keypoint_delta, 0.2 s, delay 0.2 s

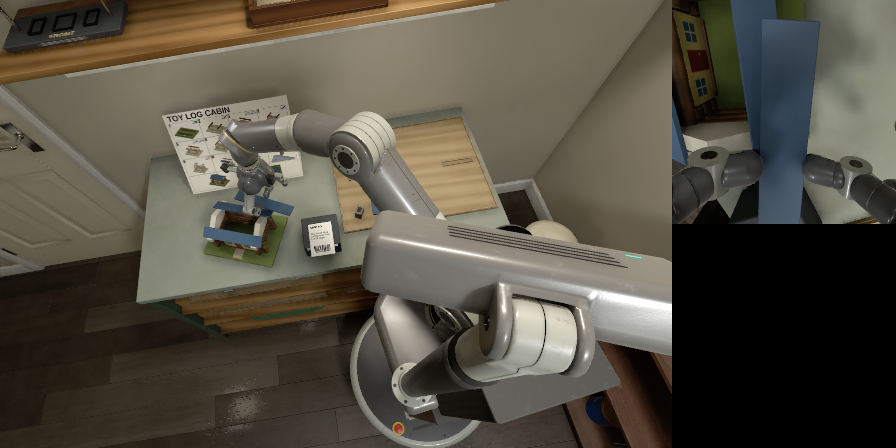R -306 988 583, -3 100 -9, 35 9 93, 27, tips 0 -27 159, 30 95 176, 0 23 161, -30 95 176. Base. Camera 1137, -7 89 45, 100 7 0

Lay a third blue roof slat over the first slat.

R422496470510500509492498484t500515492i500500500m500476487r500500500 B500500500
